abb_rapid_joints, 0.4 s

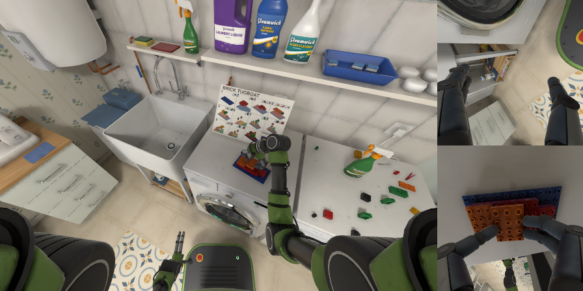R joints 2 10 112 33 -95 135, 536 -179 902, 1 0 -100, -59 -81 -1, 36, tips 0 -26 129, 12 26 131, -12 26 130. L joints -7 -34 73 -2 -34 8, 202 220 512, 72 0 -69, -69 0 -72, 126, tips 0 75 145, 12 -74 147, -12 -74 147. Torso joints 595. Base. Head 0 52. Camera 107 0 1595, 62 0 -78, 0 -100 0
T_ROB_R: MoveAbsJ [2.2,9.8,112.5,32.6,-95.4,134.9], vmax, fine, tool0;
T_ROB_R: g_MoveTo 35.6;
T_ROB_R: Set_thumb [0.0,-26.4,129.3];
T_ROB_R: Set_index [11.5,26.3,130.6];
T_ROB_R: Set_middle [-11.5,26.3,130.4];
T_ROB_L: MoveAbsJ [-6.9,-34.0,73.5,-1.6,-33.5,8.2], vmax, fine, tool0;
T_ROB_L: g_MoveTo 126.1;
T_ROB_L: Set_thumb [0.0,75.1,145.5];
T_ROB_L: Set_index [11.5,-74.1,146.5];
T_ROB_L: Set_middle [-11.5,-74.1,146.5];
Set_torso [595.5];
Set_base [0.0,0.0,0.0];
Set_head [0.1,51.5];

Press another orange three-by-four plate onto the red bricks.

T_ROB_R: MoveAbsJ [2.4,9.0,111.5,33.1,-93.9,134.0], vmax, fine, tool0;
T_ROB_R: g_MoveTo 20.8;
T_ROB_R: Set_thumb [0.0,-23.6,128.0];
T_ROB_R: Set_index [11.5,23.5,129.9];
T_ROB_R: Set_middle [-11.5,23.5,129.6];
